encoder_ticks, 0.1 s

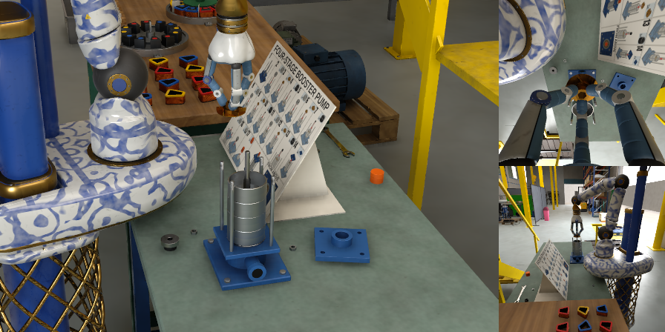R joints 25 -19 -15 135 -5 65 9, 230 -157 301, 0 2 -100, 69 -72 -1, 15, tips 0 -15 147, 14 8 146, -13 8 146. Torso joints 570. Base. Camera -505 -1480 958, 45 76 -47, 87 -50 2
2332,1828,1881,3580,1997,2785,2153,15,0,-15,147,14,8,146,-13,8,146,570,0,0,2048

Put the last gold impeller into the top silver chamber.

2378,1875,1832,3540,1982,2774,2172,0,1,-4,142,-1,1,139,-3,-1,140,570,0,0,2048
